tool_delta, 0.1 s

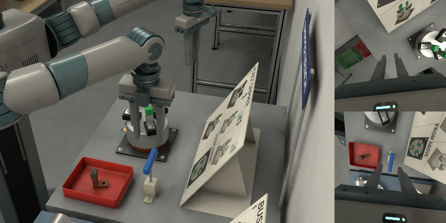R -52 657 806, 0 100 0, 97 0 -26, 50. L 80 650 1207, 0 100 0, -62 0 -78, 28. Base. Camera 877, 0 58 81, 100 0 0

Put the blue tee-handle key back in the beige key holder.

done
